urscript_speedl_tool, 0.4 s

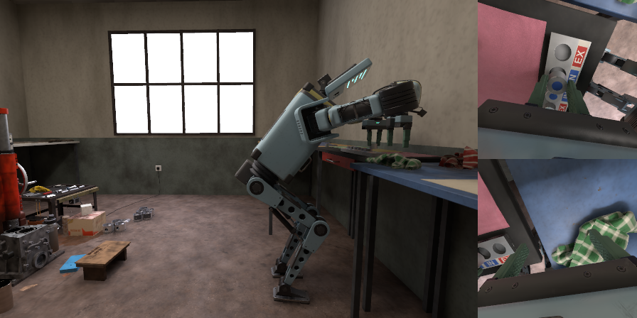R 695 52 1043, 0 100 0, -9 0 -100, 110. L 700 59 1233, -1 100 0, -100 -1 3, 34. Base. Camera 921, 0 11 99, 100 0 0

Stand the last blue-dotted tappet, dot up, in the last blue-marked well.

speedl(in_tool([0.000, 0.000, 0.000, 0.00, 0.00, 0.00]), a=5) # right
rq_move(0) # right
speedl(in_tool([0.001, -0.001, 0.042, 0.00, 0.00, 0.00]), a=5) # left
rq_move(186) # left
set_base([0.000, 0.000, 0.000])
